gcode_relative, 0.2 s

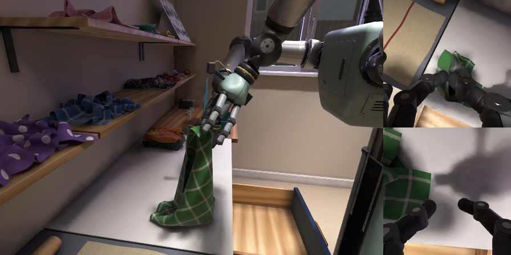R 546 46 866, 25 5 -97, 18 -98 0, 26, tips 0 -22 145, 23 102 129, 0 21 146, -23 103 129. L 508 239 1090, 58 22 -78, 37 -93 1, 0, tips 0 10 145, 23 -78 145, 0 -6 148, -23 -77 145. Base. Camera 445 797 1268, 16 -93 -32, -98 -18 2

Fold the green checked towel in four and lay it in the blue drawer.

T1 G91 G1 X6.2 Y21.3 Z-19.1 A-0.2 B2.4 C-3.6 S26.3
T2 G91 G1 X0.2 Y3.8 Z0.0 A0.0 B0.0 C-0.3 S0.0
